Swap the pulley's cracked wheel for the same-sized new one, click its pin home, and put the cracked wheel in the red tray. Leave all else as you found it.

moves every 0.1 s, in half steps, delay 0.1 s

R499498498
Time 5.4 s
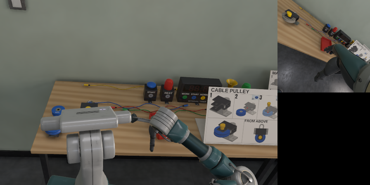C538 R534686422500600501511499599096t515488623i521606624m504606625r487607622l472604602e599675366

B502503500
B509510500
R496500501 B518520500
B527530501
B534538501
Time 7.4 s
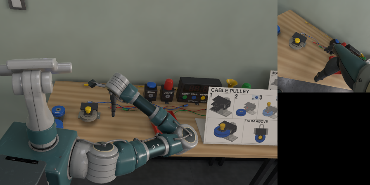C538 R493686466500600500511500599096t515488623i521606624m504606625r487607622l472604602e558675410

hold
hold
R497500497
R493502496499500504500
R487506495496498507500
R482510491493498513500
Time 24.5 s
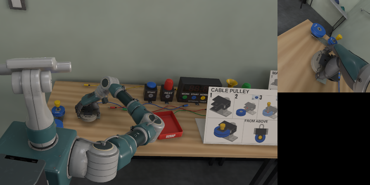C538 R458728494499600500400499494086t515496624i524596625m506597625r490540566l479539560e531686434

Rt502547496i498483503m500484500l501500497
Rt503543496i498479502m500481499r500500497
R496500493m500480498r500500497l501501497
R497498479i498478502
R499498463t502542495r500500497
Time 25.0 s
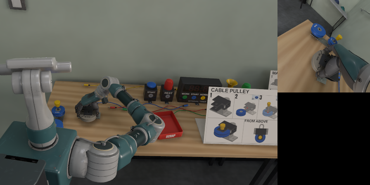C538 R458728493499600500400499495083t515500625i524598626m506598626r490540562l479540555e531686434

R502498449r500501497l500500498
R502498441e535500474
R501498436r500501497l500501498
R510494443500502500500
R531484456500508500500
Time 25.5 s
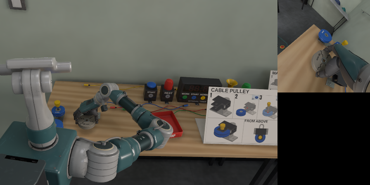C538 R459728479499600501400499495083t515500625i524598626m506598625r490541558l479540552e539687427

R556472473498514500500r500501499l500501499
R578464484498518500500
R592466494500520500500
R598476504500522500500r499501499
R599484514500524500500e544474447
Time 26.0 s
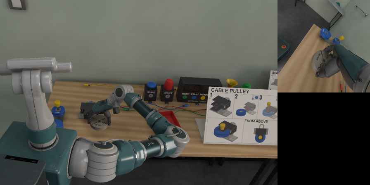C538 R478721474499600501400499510083t515500625i524598626m506598625r490542556l478542551e553683414

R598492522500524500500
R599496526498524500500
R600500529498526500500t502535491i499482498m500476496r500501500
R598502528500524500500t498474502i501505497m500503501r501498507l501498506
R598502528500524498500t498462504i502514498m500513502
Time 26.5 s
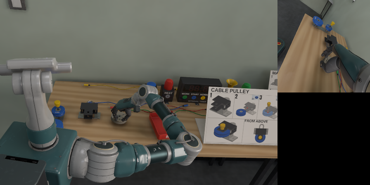C538 R505719480498600501405498532017t518543619i522574627m506575623r490543556l478542551e562678402

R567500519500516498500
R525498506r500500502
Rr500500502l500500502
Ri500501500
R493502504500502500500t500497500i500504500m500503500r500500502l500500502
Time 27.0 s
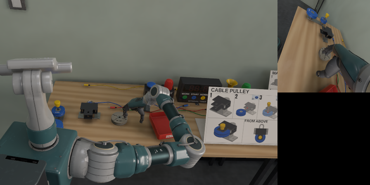C538 R517719483499600501409499541072t515503624i524590626m506590625r491540564l479540558e564677399

R482510516500504500500t500491500i500509500m500509500r500500502
R471516528500506500500t500487499i500514499m500514500l500499501
R462518536500506498500t500488499i500512499m500513500
R460518537500506498500
R460518537502508499500
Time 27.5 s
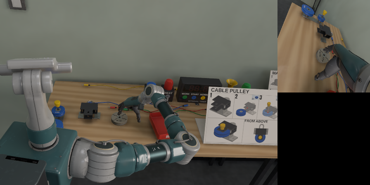C538 R511723490499600501410499545096t515489623i524605624m506605626r491540566l479539560e560679404

R460518536502508500500
R460520536500508500500
R465518535500506498500
R470514530502506499500
R479508518
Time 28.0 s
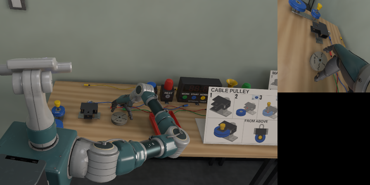C538 R501728500500600501414500550096t515488623i524604625m506606625r491540566l479539560e553683414

hold
R496500499
hold
hold
R496512499
R497526497
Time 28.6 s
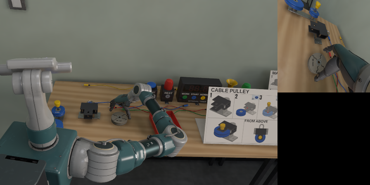C538 R499729502500600501414499551096t515488623i524604625m506606625r491540566l479539560e551684416

R497534497500502500500
R497534497
R497530497500500500500
R499522498
R498512500e498502501
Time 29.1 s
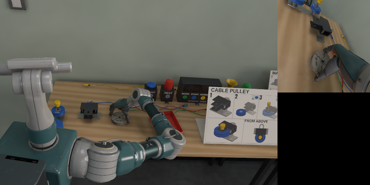C538 R499737502500600501415499552096t515488623i524604625m506606625r491540566l479539560e550688415

Re500496502
Ri500502499
hold
Rt500502501i499500500m500498500
Rt500508501m500492500
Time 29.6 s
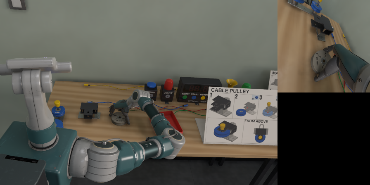C538 R499739502499600501415499552096t515488623i524603625m506606625r491540566l479539560e550687416

Rt500512501i500501500m500488500
Rt500510502m500488500
R497500497t500507502i500496501m500499500
Rt500508504i500494502m500498500r499500498l500501498
R497498497t500509502i500493502m500496500
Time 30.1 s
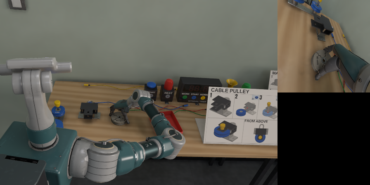C538 R499739502500600501415499552094t515493624i524604625m506599625r491540566l479539560e550687416

R499484498t500507501m500494500r500500497l501500498
R500468498t500508501i500493501m500493500l501500498
R506456499t500510501i499493501m500493500r500501498
R515452498500502500500t500512501i499494501m500492500r500501498l500501498
R538448495500506500500t500514501i499494501m500491500
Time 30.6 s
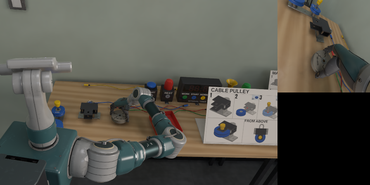C538 R500734502500600501415499552086t515497625i524598626m506597625r490540563l479539557e551686416

R562448493500508500500t500515501i500493501m500490500
R581452489500510500500t500516501m500489500r500500499l500500499
R590460487500510500500t500518501i499493501
R596472487500512500500t500520501i499492501m500489500r500500499e526478469
R598482487498512500500e522482470
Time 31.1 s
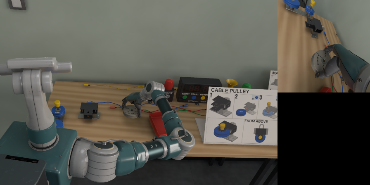C538 R517722500499600501419499558085t515497625i524597626m506596625r490541561l479540555e558680409

R598492487500512500500t500522501i499491501m501487499r500501499l500500499e519486474
R596498488500512500500
R596504488500512498500t500524501i499490502m500486500
R592508488500510498500t500525501i499489502r499500499
R583510488500510498500t500527501m500485500
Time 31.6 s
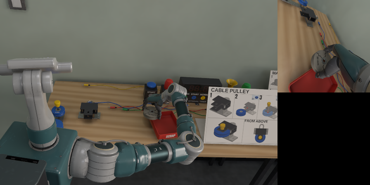C538 R544720497499600501426499567084t515498625i523597626m506596625r490542560l478540554e563676401

R575510490500510500500
R556508491498508500500t501529500i499487501m501484499r500501499l501501499
R536506495t501530500m500483499
R517500498500502498500t501532500i499486502r500501499
Rt501533500i499486502m500482499r500500499l500500499
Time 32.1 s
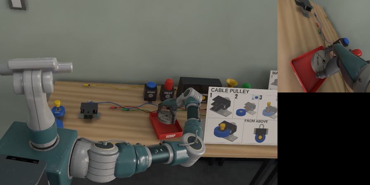C538 R562723495499600501431499572084t515498625i523597626m506596626r490542559l479541553e563676400

Rt501534499i499485502m500481499
hold
Rt501536498i498484501m500480498r500500499
Rt501537498i498483501m500479498
Rt502539498i498482502r500501499l500501499
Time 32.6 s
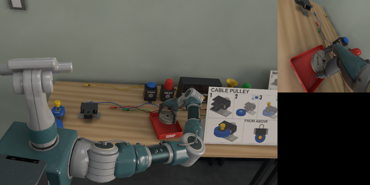C538 R563723495500600501431499572083t515498625i523597626m506596626r490542557l478541552e563676400

R497496497
Rt502541497i499481502m501478498r500501499
hold
hold
R497510497504500499500
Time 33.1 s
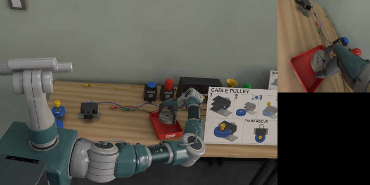C538 R563723495500600501431499572083t515498625i524597626m506596626r490543556l478542551e563676400

R495524495509500498500
R496536493509500498500
R496538493509500498500e503510488
R497538495
R499532498
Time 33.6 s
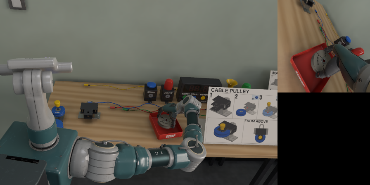C538 R562732494501600507431496572083t515498625i524597626m507596626r490543556l478542551e564679396

R497526497
R497518497
hold
hold
hold
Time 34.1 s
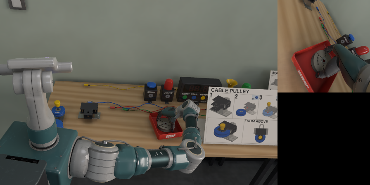C538 R562737494501600508431495572083t515498625i524597626m507596626r490543556l478542551e564681396

R498500500t501520501i499491501m500488500
Rt499500500i500499500m500499500
Rt500499500i500501500m500501500
R497494497t500499500i500502500m500502500
R497476497t500500501m500502500
R497456497t500499500i500502500m500503500
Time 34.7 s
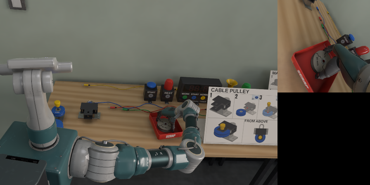C538 R562737494501600507431495572089t515495624i524599626m506598626r490543556l478542551e563681396

R483440496500496498500t500494499i500505499m500508500r500498503l501498502
R463432491500492498500t500494498i500505499r500499504l500499503
R433438488498488500500i500504499r500498506l501498505
R409450484498486501500t500497499r500499503l500500504
R396466481498482501500r500500502e503492497
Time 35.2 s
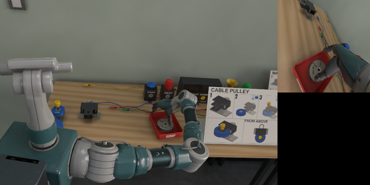C538 R552722492502600507426496567096t515489623i524605625m507606626r490541561l478540555e566676394

R392478480500482500500r500500502l500500502e501492502
R392486480500482500500
R390494479498480500500r500500502
R390498479498480501500r500500502l500500501
R390498479498482501500
